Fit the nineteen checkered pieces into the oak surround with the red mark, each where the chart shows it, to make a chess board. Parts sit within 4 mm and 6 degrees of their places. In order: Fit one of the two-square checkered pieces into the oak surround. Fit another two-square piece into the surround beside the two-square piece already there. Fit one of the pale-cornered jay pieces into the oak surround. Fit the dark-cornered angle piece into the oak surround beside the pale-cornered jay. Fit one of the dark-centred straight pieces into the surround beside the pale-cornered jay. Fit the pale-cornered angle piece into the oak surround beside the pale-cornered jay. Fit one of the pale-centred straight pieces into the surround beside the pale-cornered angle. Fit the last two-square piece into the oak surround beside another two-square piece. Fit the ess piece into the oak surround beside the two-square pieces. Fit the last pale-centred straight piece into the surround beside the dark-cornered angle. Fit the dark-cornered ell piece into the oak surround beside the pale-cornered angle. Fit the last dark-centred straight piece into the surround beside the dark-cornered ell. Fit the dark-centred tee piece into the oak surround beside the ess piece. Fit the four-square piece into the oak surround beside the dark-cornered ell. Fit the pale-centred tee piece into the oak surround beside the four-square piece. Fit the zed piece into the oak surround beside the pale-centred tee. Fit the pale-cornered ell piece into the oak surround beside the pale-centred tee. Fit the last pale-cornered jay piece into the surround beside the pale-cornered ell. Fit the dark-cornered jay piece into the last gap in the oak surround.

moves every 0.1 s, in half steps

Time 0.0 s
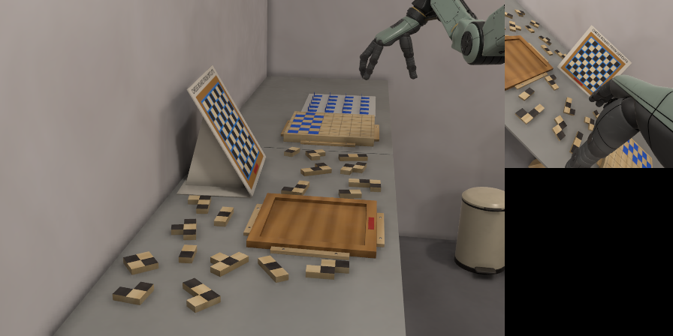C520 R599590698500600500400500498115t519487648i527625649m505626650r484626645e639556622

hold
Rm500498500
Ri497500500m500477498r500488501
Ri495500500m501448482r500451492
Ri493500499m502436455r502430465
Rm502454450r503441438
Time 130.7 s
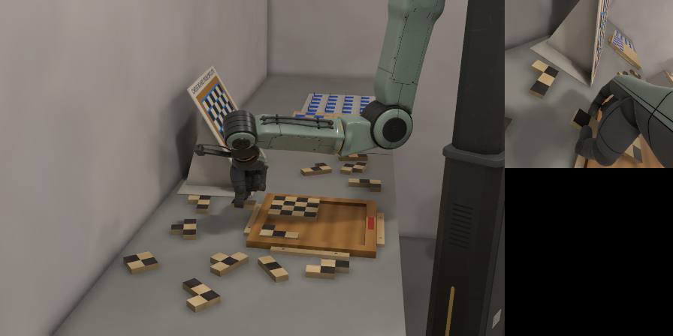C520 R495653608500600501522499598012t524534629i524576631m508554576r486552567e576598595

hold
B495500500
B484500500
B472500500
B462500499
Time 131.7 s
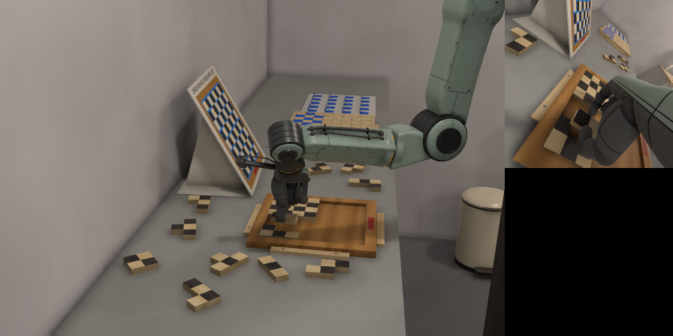C520 R519653588500600501522499598012t524534629i524576631m508554576r486552567e603598573

B455500500
B463500500
B473500500
B485500499
hold
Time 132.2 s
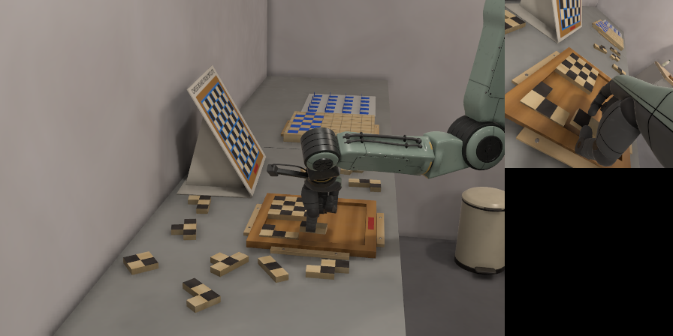C520 R536653574500600501522499597012t524534629i524576631m508554576r486552567e617598561

hold
hold
hold
hold
R500510500500492500500t500516492
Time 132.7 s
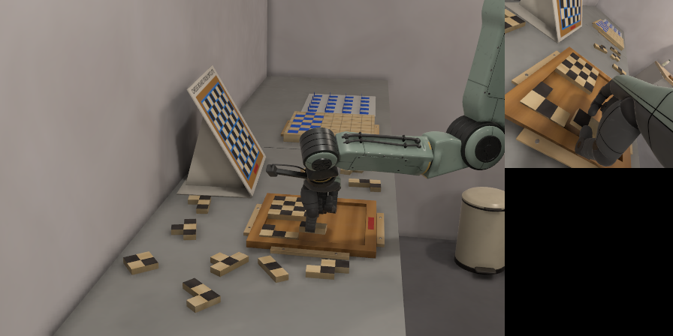C520 R535653575500600501522499597012t524534629i524576631m508554576r486552567e617598561

R496520502500486500500
R496518502
R499510502
R500506500
R501508498
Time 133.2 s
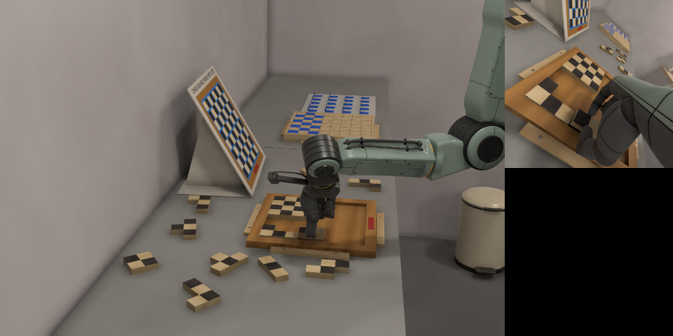C520 R535657575500600501516499599012t523534629i524577631m508554576r486552567e618598562

R500512500
R500514500
R500510500
R500506500
R498502499
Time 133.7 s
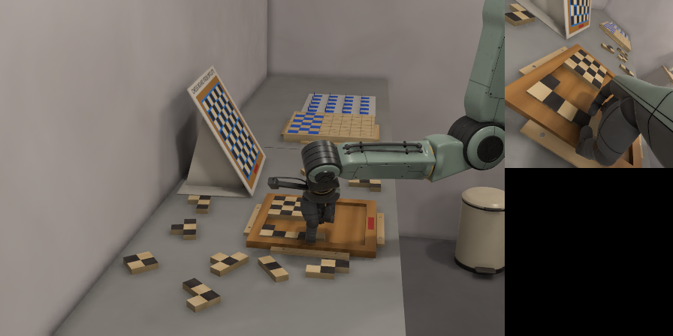C520 R535660575500600501516499599012t523534629i524577631m508554576r486552567e618598562

R497500498
R497500498
R497502498
hold
hold
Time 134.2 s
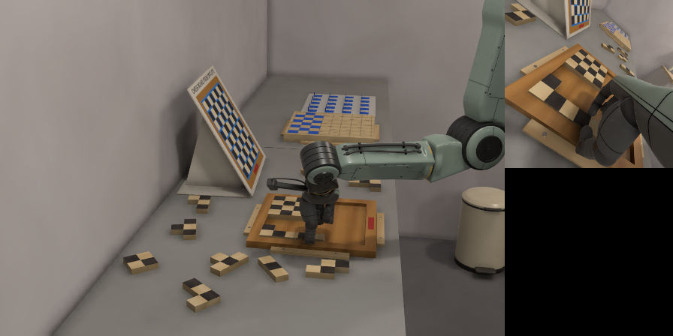C520 R534660574500600501517499599012t523534629i524577631m508554576r486552567e617598561

Rt500512495i501489495
Rt500504498i500496498
Rt500499500i501500500
Ri501501500
Rt500498500
